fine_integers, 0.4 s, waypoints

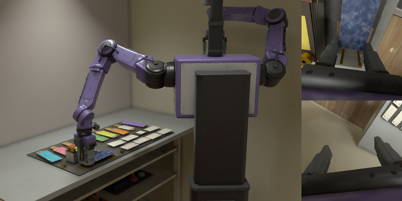R 483 -75 461, 0 0 -100, 0 100 0, 94. L 67 564 35, 0 0 -100, -63 -77 0, 55. Base. Camera -1448 280 678, 97 -1 -24, -1 -100 -1
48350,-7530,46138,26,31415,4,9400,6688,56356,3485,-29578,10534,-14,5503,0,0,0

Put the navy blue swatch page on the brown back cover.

48346,-7561,46136,35,31416,4,9400,6722,56361,2382,-29576,10528,-20,7003,-2,0,1
